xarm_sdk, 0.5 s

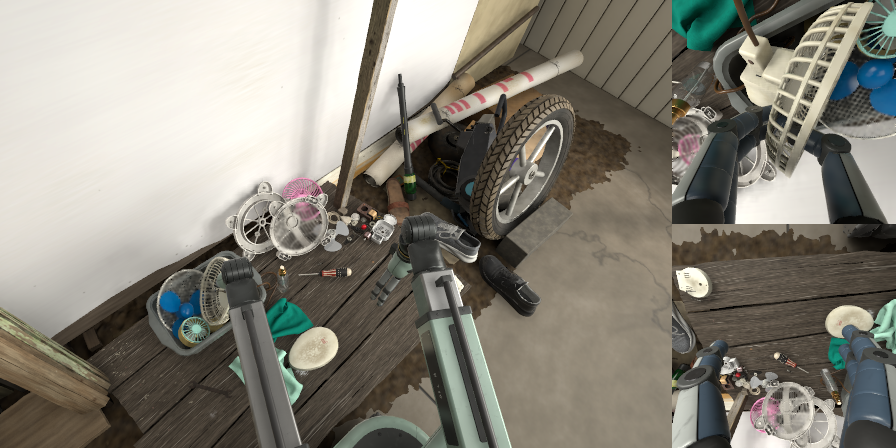R 448 -426 363, 0 0 -100, 0 100 0, 126, tips 0 -73 146, 12 71 147, -12 71 147. L 773 -133 256, 38 -10 -92, 44 89 9, 0, tips 0 0 141, 12 -11 145, -12 -15 145. Camera 250 83 1340, 36 -43 -82, -68 -72 8
right.set_servo_cartesian([448.5, -425.6, 362.9, 179.9, 0.0, 180.0])
right.set_gripper_position(850)
right.move_thumb(0.0, -72.7, 145.8)
right.move_index(11.5, 71.3, 147.0)
right.move_middle(-11.5, 71.3, 147.0)
left.set_servo_cartesian([772.5, -133.3, 256.0, 174.6, 22.8, 151.5])
left.set_gripper_position(0)
left.move_thumb(0.0, -0.2, 141.2)
left.move_index(11.5, -11.4, 145.4)
left.move_middle(-11.5, -15.1, 145.3)

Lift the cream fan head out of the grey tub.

right.set_servo_cartesian([449.3, -424.3, 363.3, 179.6, -0.2, 179.7])
right.set_gripper_position(595)
right.move_thumb(0.0, -55.4, 145.5)
right.move_index(11.5, 48.0, 146.7)
right.move_middle(-11.5, 48.0, 146.7)
left.set_servo_cartesian([772.2, -133.3, 314.2, 174.8, 22.9, 151.7])
left.move_thumb(0.0, -23.9, 123.4)
left.move_index(11.5, 14.6, 131.3)
left.move_middle(-11.5, 9.4, 133.4)
